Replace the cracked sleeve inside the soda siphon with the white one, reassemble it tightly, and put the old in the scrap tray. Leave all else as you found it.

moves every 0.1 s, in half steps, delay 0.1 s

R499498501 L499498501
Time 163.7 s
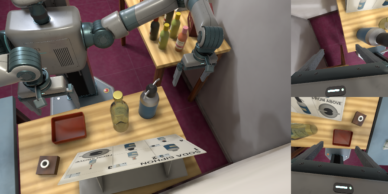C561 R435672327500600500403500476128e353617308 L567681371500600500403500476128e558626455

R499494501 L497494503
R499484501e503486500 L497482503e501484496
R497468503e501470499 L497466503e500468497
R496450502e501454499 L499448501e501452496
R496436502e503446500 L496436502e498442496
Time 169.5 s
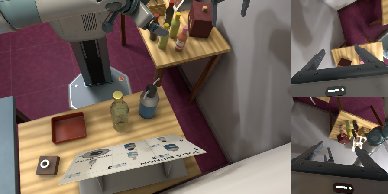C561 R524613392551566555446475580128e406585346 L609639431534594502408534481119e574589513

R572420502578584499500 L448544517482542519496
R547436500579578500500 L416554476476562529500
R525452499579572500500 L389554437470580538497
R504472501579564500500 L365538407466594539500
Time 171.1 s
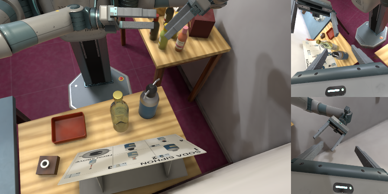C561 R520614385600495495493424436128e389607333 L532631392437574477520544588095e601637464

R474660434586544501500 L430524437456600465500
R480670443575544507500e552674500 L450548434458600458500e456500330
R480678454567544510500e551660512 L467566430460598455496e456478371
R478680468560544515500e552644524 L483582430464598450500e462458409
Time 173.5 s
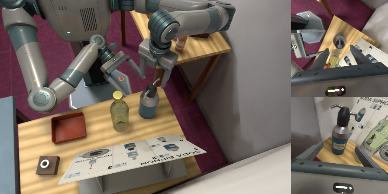C561 R507698372568547444436500423128e413681342 L524661358500600500584500445085e585620410

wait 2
R504504496 L497510503500504500500
R514510488 L499524501500506500500
R530522474 L500550500500512500500
R545532460 L500572497500516500500
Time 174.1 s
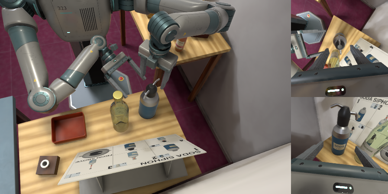C561 R508700371568547444436500423128e413681342 L524664358500600500582500443085e585621410

R558542450e491502497 L500588497500516500500
R565546445 L500590500500510500492
R567546443 L497576503
R565544445500498500491 L497558503500502500497
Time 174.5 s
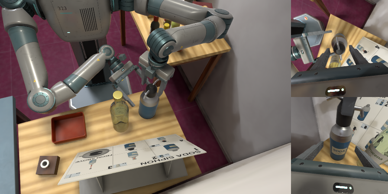C561 R518707362568547444436500423128e412682342 L524678357500600500578500437077e587629410

R556538454e509502505 L496536502
R544532465500500500492 L496524502
R530522476
R518512484
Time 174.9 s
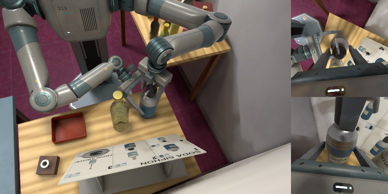C561 R528713354568547444436500423115e413683343 L524685357500600500577500437074e587633411

R510504493
R503500497 L499498501
hold
hold
R496498502499500499460 L499498501499500499460
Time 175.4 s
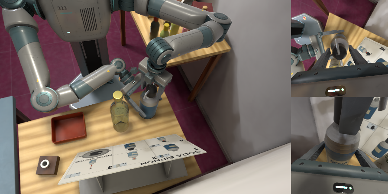C561 R530715352568547444436500423115e414684343 L524685357500600500577500437074e587634411

R497498503499500499460 L499498501499500499460
R497498503500500500460 L497496503500500500460
R499498501500498500490 L499496501500500500490
R499498501500498500490 L499496501500500500490
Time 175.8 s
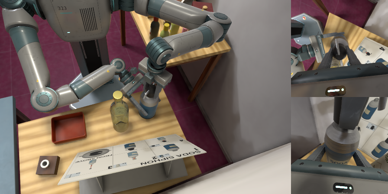C561 R530715352568547444436500423092e414684343 L524686357500600500577500437049e588634411

R497498503500500500490 L497496500500500500490
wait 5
L497496503500494500500
L497496503500484500500e499496499
L497496503500462500500
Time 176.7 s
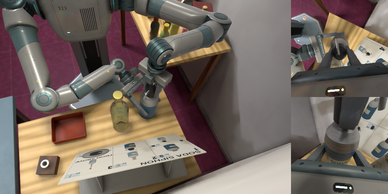C561 R530715352568547444436500423092e414684343 L524686357500600500577500437049e588634411

L499496501500434500500
L499496501500404500500e500488503
L499496501500380500500
L499496501500366500500
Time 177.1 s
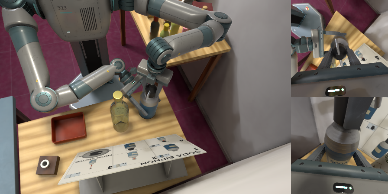C561 R530715352568547444437500423092e413684343 L524685357500600500593500464049e588633411

R497498503500500500500 L497496500500360500500
L497496500500360500500
L497496500500360500500e499484501
L499496501500360500500
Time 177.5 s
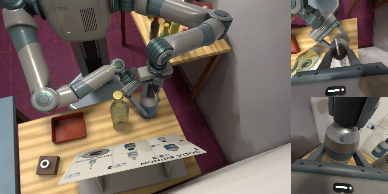C561 R530715352568547444436500423092e414684343 L524685357500600500591500542049e588631411

L499496501500360500500
L499496501500360500500
L497496500500360500500
L497496500500358500500e499490499
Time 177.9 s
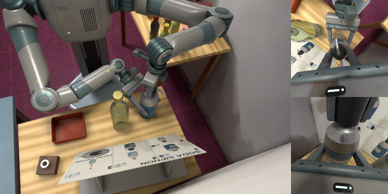C561 R530715352568547444436500423092e414684343 L524685357500600500532500595049e588629412

L496496502500358500500
L497496503500360500500
L499496501500360500500e499488501
L499496501500360500500
